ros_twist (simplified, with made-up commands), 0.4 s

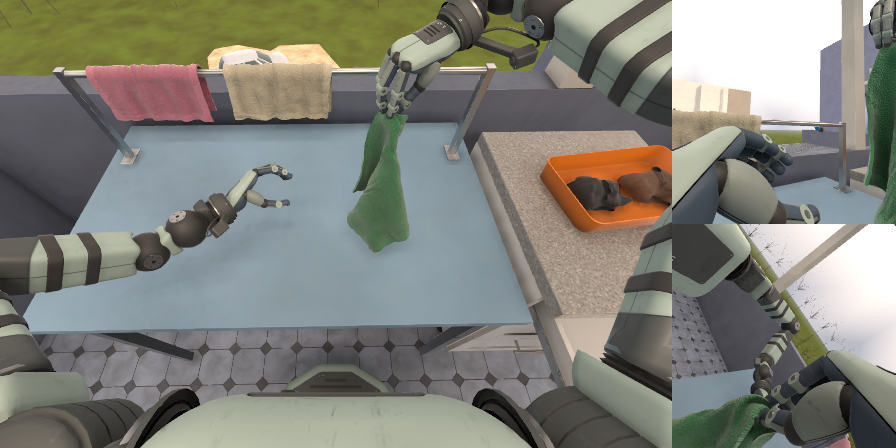R 495 -83 1213, -13 33 -93, -43 83 36, 2, tips 13 29 105, 18 43 106, 2 43 108, -10 39 103. L 503 106 1017, 15 -91 -39, -87 7 -49, 42, tips 12 -12 105, 18 -67 105, 4 -67 105, -11 -68 102. Base. Head 0 57. Camera 125 1 1475, 54 0 -84, 0 -100 0

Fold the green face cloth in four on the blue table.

right_twist: {linear: {x: 0.000, y: 0.000, z: 0.000}, angular: {x: 0.00, y: 0.00, z: 0.00}}
right_gripper: {position: 0.000}
right_thumb: {thumb_x: 0.000, thumb_y: 0.000, thumb_z: 0.000}
right_index: {index_x: 0.000, index_y: 0.000, index_z: 0.000}
right_middle: {middle_x: 0.000, middle_y: 0.000, middle_z: 0.000}
right_ring: {ring_x: 0.000, ring_y: 0.000, ring_z: 0.000}
left_twist: {linear: {x: -0.010, y: -0.043, z: 0.015}, angular: {x: -0.23, y: 0.42, z: 0.36}}
left_gripper: {position: 0.042}
left_thumb: {thumb_x: 0.000, thumb_y: 0.000, thumb_z: 0.000}
left_index: {index_x: 0.000, index_y: 0.000, index_z: 0.000}
left_middle: {middle_x: 0.000, middle_y: 0.000, middle_z: 0.000}
left_ring: {ring_x: 0.000, ring_y: 0.000, ring_z: 0.000}
cmd_vel: {linear: {x: 0.000, y: 0.000}, angular: {z: 0.000}}
head: {pan: 0.00, tilt: 0.00}
